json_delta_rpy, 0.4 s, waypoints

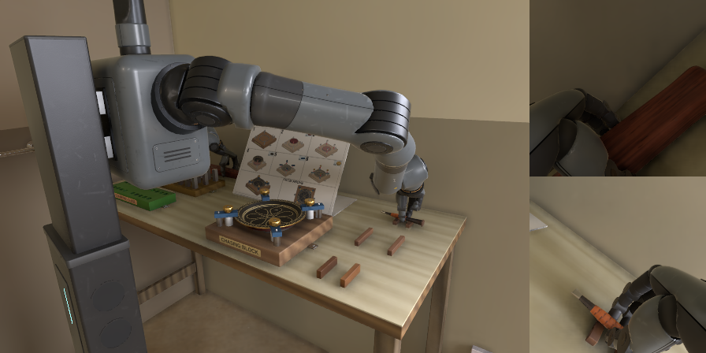R 687 -281 25, 7 11 -99, 97 24 10, 6, tips 17 39 122, 25 63 124, 6 60 124, -13 40 60. L 630 542 17, -2 9 -100, -99 -14 0, 47, tips 16 -16 124, 26 -79 125, 6 -81 125, -13 -41 59. Base. Camera -254 -750 469, 62 73 -29, 75 -66 -4

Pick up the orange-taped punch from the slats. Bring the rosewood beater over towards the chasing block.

{"right": {"position": {"x": 0.1, "y": -0.5, "z": 40.3}, "rotation": {"roll": -0.1, "pitch": 0.0, "yaw": 0.0}, "grip": 0.00, "thumb": {"thumb_x": 5.4, "thumb_y": 34.2, "thumb_z": -18.8}, "index": {"index_x": -1.8, "index_y": -17.6, "index_z": -7.6}, "middle": {"middle_x": 0.0, "middle_y": -20.6, "middle_z": -11.1}, "ring": {"ring_x": 0.0, "ring_y": 1.0, "ring_z": -2.0}}, "left": {"position": {"x": -35.1, "y": -3.2, "z": 36.9}, "rotation": {"roll": -0.3, "pitch": -0.4, "yaw": 0.0}, "grip": 0.35, "thumb": {"thumb_x": 4.9, "thumb_y": -41.5, "thumb_z": -14.1}, "index": {"index_x": -1.9, "index_y": 23.4, "index_z": -4.8}, "middle": {"middle_x": 0.0, "middle_y": 23.8, "middle_z": -6.9}, "ring": {"ring_x": 0.0, "ring_y": -0.8, "ring_z": -2.0}}}
